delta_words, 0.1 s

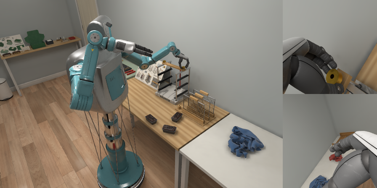R -24 322 923, 63 49 60, 69 -1 -72, 96, tips 15 -12 123, 21 106 124, 4 106 125. L 318 742 1618, 0 100 -1, -97 0 -26, 31, tips 15 -24 124, 24 -70 125, 6 -70 126. Base. Camera 1871, -4 52 85, 100 8 0

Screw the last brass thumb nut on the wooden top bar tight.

R right 0 L right 1 near 1 ccw 28t501499500i500500500m500500500
